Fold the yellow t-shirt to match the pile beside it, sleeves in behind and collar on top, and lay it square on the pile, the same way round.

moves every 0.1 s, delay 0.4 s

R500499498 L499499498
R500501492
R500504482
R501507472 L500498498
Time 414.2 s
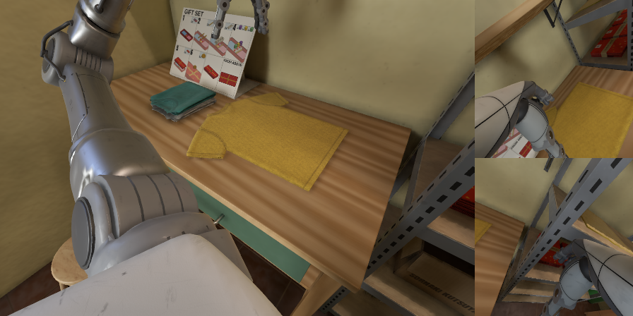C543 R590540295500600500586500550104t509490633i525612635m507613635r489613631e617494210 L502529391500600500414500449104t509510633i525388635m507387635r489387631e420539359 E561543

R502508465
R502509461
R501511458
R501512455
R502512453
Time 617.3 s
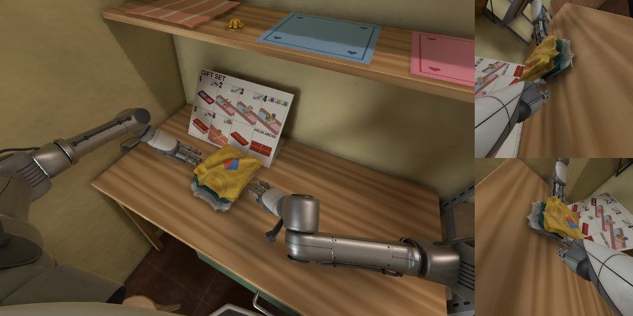C549 R529664332517598506448504585039t530604601i529655605m505666610r481656606e617609277 L434668394500597522401496516038t530395601i529346605m504338615r481344605e384591311 E516549

R494505502 L505500499505501499500
R495504502 L505500499504501500500
R495502502500500499500e493499507 L504500499503500500500m500501500
R495500501e493498507 L504499498502500500500m500497495
R496499501e495499505 L504499497
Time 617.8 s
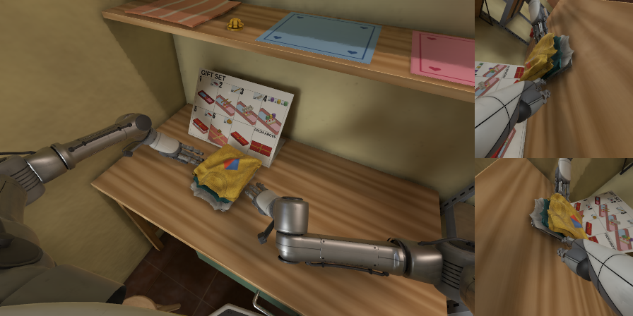C549 R526668334520598507449505586039t530604601i529655605m505666610r481656606e612612279 L436668395500595531401495516038t530395601i529346605m504338615r481344605e382592308 E516549

R497499502e496500503 L504499497501500500500
R497499502e495500504 L505499497
R495499503e494500505 L506499497
R495499503i501501499e494500505 L506499496
R495499503e494500504 L506499496i501499500m500501500
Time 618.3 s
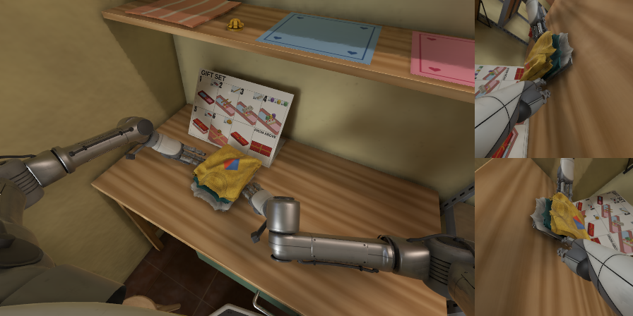C549 R523669335522597507450506586039t530604601i529654605m505666610r481656606e609612281 L438669395501593536401495516037t530395601i529346605m504339616r481344605e381593307 E516549

R496499502m501502498e495500504 L506499497i501498498m501498498
R496500501500500500500m501503497e495500504 L505499497i502496496m501495494
Ri503504495m502503496 Li503493492
Ri504505495m502502497 Li503494494m501494492
Ri504505494m502503496 Li503494493m501494492
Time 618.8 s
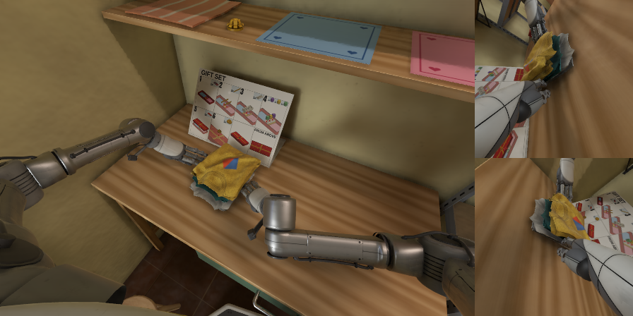C549 R521669337522597507450505587037t530604601i527652607m504664612r481656606e606613282 L440669394501593536401495516035t530395601i527350609m504339616r481344605e381593307 E516549

Ri504505494m502504496 Li503493492m501494492
Ri503505493 Li504493492m500494491
Ri503505493m501503496 Li504492491m500494491
Ri502506492m502502497 L503498498m500495492
Li503495493m500496492
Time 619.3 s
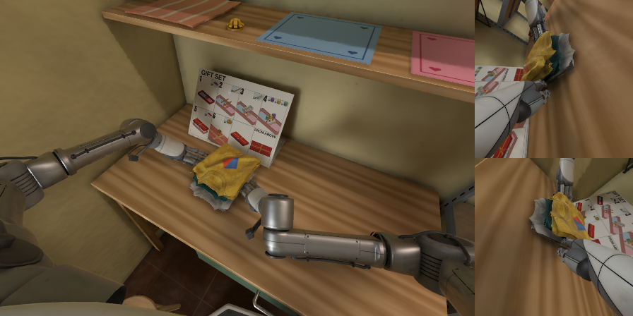C549 R520670337522597507451505587038t530604601i528653607m505665611r481656606e606613282 L441669394501593536401495515036t530395601i527349609m505338615r481344605e381593307 E516549

Ri501501498m501502498 Li501496495m500499498
Ri500501498m499500500 Li499498498m500502502
Ri500503495m499499501 Li498501501m500501501
Ri499501498m499500500 Li498502503m500501501
Ri499500499m499500500 Li498502502
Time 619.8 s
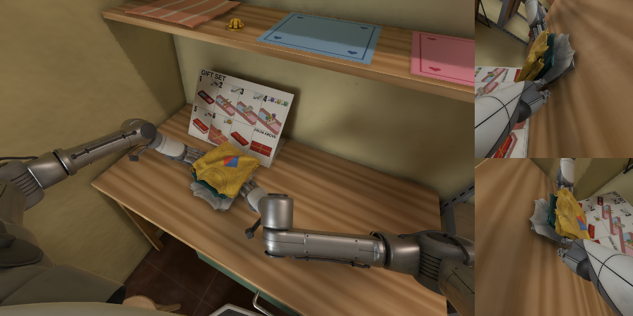C549 R520669337522597507451505587041t530604601i530656604m506667609r481656606e605613283 L442669393501593536401495516042t530395601i531342601m505333609r481344605e382593307 E516549

Ri499501498 Lm500499500
Ri499500499m500500499 Li500501500m500499499
Ri499500499m501501499 Li500501501
hold
Ri501504495 Li500501501
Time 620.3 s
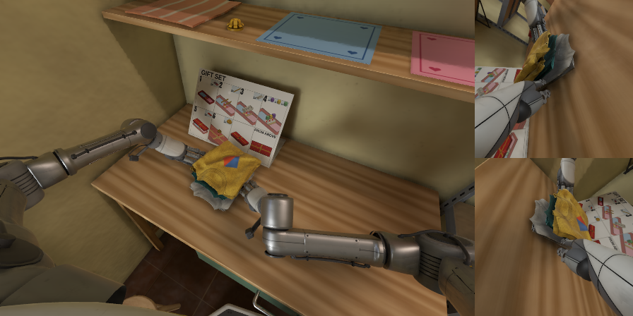C549 R520669337522597507450506587038t530604601i529653608m504665611r481656606e605613283 L442669393501593536401495516040t530395601i529344603m505335611r481344605e382593307 E516549

Ri501505494m501502498 Li500500501
Li500499500
Rm500502497
Rm500502497 Li500499498
hold
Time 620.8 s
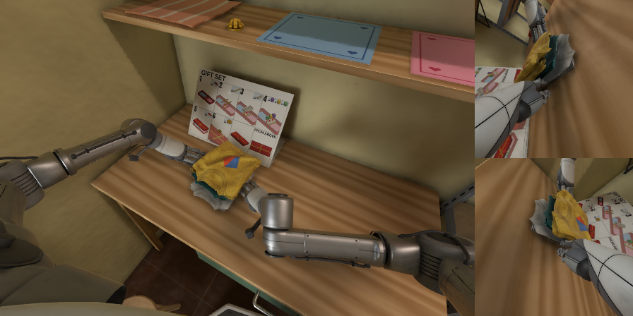C549 R520669337522597507450505587037t530604601i528650611m505665611r481656606e605613283 L442669393501593536401495516039t530395601i529346605m505335611r481344605e382593307 E516549

R501498499 L500497499
L500496498i500499498
R501498499 L499496497i500498497
R501498498501499500500 L499498496500499500500
R500498498500498500500 L498498495i500497497m501498499
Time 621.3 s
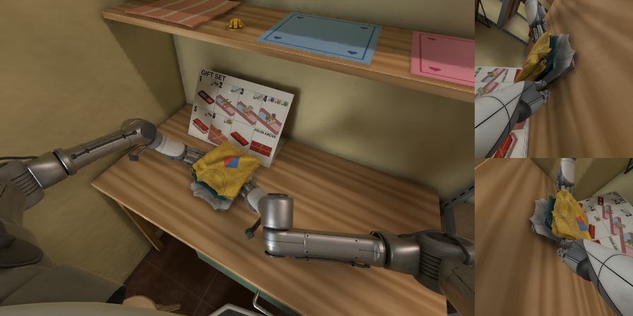C549 R520669337522597506450506587038t530604601i528652608m505665610r481656606e605613283 L442669393501593536401495516039t530395601i529346606m504335611r481344605e382593307 E516549

R500499498500498500500 L498498495500499500500
Rm501501499 L497498494500498500500i501497496m501498498
R500499498500498500500 L497499494i501498497m500501501
R500499498500498500500 L497499493500499500500i500500499m500503503
R500499498500498500500 L497499493500498500500m500500499
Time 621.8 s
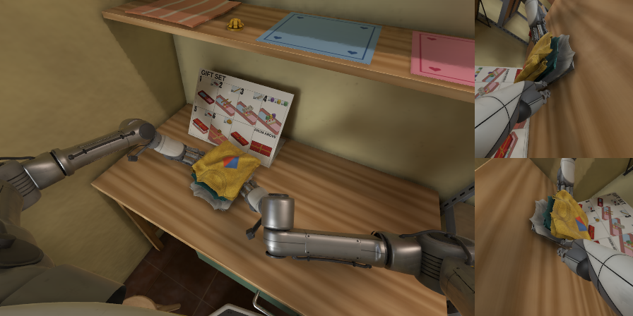C549 R520669337522597507449505586038t530604601i528652608m504666609r481656606e606612283 L441668392500593536401494515038t530395601i528347607m504335611r481344605e380592306 E516549

R500499499500498500500m502500499 L497498493m499500500
R500499499500498500500m502500500 L497498493501498499500m500495494
R500499499501498500500 L497499493i500499500
R500499498501498500500m501500501 L497499493500498500500
R500499498500498500500m501501499 L497499493m500501500
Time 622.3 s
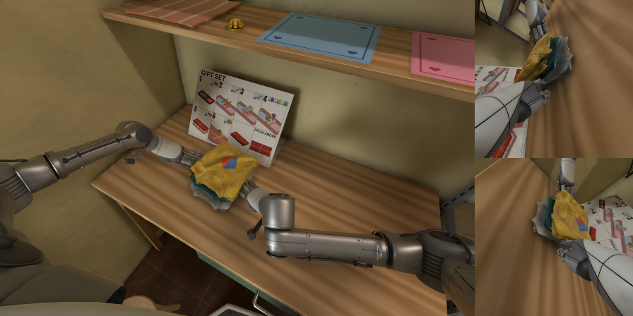C549 R520669337522597507447506585039t530604601i528652608m504666609r481656606e606612283 L439668390499593536401494512037t530395601i529346605m505339616r481344605e378592303 E516549

R501500498500498500500 L497499493500499500500i500502502
R500500498500498500500 L497498494500499500500i500503503
Rm500501499 L498498494500498500500i500502501m500494493
R500499499500499500500 L498499495i500498498
L499500496i500497496
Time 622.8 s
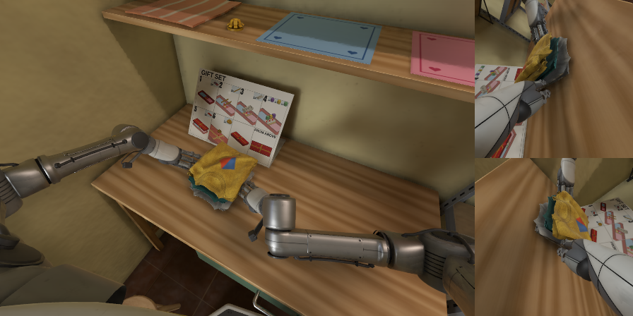C549 R520669336522597509444505583038t530604601i528652608m505665611r481656606e607611283 L437668387498593536401495509038t530395601i529345605m505338615r481344605e375591300 E516549

Rm500500499 Li501496495
R500500499 L501500498i501498497m500501500
Li501496494
Rm501500500 Lm500496495
Ri501503495m500499501 Li500497496
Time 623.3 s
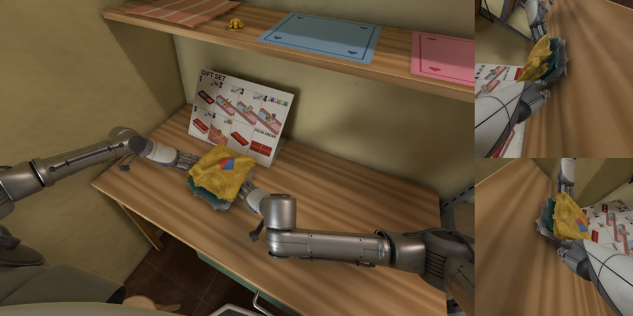C549 R520669336522597509442506582038t530604601i528652608m505666610r481656606e607611283 L435668385497593536400495507037t530395601i528347607m505337614r481344605e374590298 E516549

Ri501504495 Li501496495
R501499499500499500500i501504494m500501499 Li501495495
Ri501504493 Lm500501500
R500499499i502504493m500501499
Ri502504492m500499501 Li500501501m500501500
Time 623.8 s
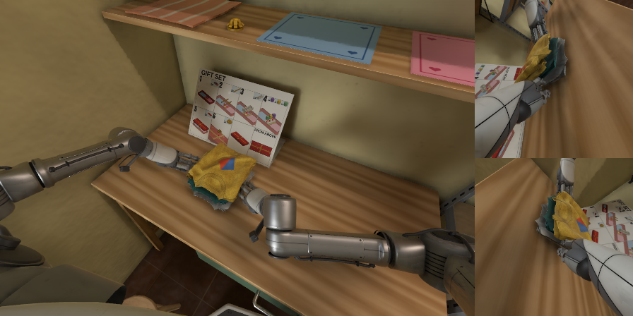C549 R520669336522597509442505582038t530604601i528652609m505665610r481656606e607611283 L435669385498593536400495507038t530395601i529345604m505338615r481344605e374590298 E516549

Rm500501500 Li500502503m500494493
Ri501503493m500501500
Ri500502495 L500499499i500502502
Ri500502497 L500500499i501500499
L499500499m500501500
